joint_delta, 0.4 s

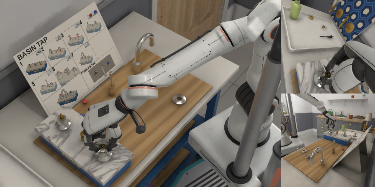R joints -74 0 117 -26 33 19, 224 531 146, -1 0 -100, 51 86 -1, 11, tips 21 43 176, 22 87 178, 9 64 89, -14 61 80, -31 60 72. Torso joints 412. Camera -523 920 1352, 54 -39 -75, -58 -82 1

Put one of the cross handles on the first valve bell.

R500497497502507494515t500491500i499512499m500500506r500499506l500499505
